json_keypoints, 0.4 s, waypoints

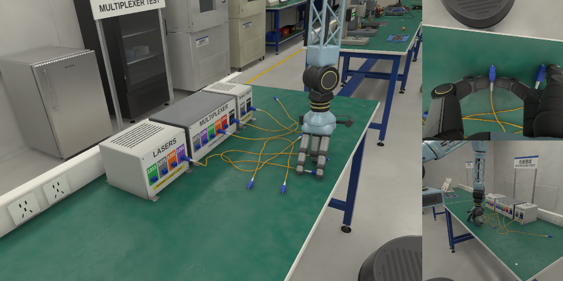R 506 3 2, -7 6 -100, 21 98 4, 6, tips 0 -17 156, 30 113 166, 0 12 159, -30 117 163. Camera 516 1005 585, 31 -83 -46, -95 -32 -7
{"arm": {"points": [513.5, -3.8, 122.0, 502.8, -9.5, 2.0, 508.3, 15.5, 3.0], "thumb": [0.0, -16.7, 156.1], "index": [30.3, 113.3, 166.0], "middle": [0.0, 12.3, 159.0], "ring": [-30.3, 117.4, 162.9]}}

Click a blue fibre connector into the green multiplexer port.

{"arm": {"points": [513.3, -4.3, 139.6, 502.8, -7.6, 19.6, 507.1, 11.9, 20.4], "thumb": [0.0, 3.6, 143.5], "index": [30.3, 100.7, 174.2], "middle": [0.0, -19.9, 135.2], "ring": [-30.3, 105.4, 171.1]}}
